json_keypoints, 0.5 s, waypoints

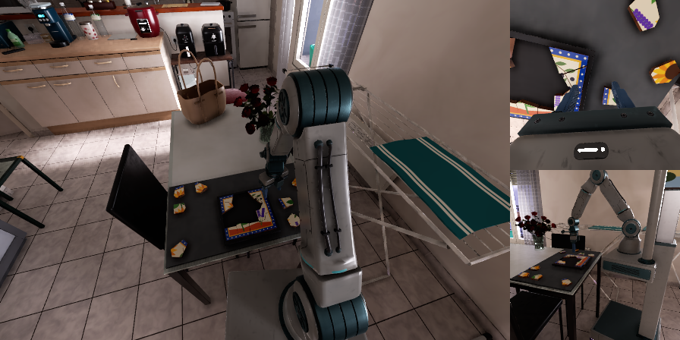R 490 54 822, 0 0 -100, 51 -86 0, 62. Base. Camera 3 146 1490, 68 -3 -74, -4 -100 0
{"arm": {"points": [489.6, 54.0, 942.3, 468.8, 89.7, 822.4, 510.6, 18.7, 822.2]}, "base": [0.0, 0.0, 0.000]}

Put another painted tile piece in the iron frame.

{"arm": {"points": [464.7, -8.7, 923.2, 447.4, 29.0, 803.3, 482.6, -45.5, 803.1]}}
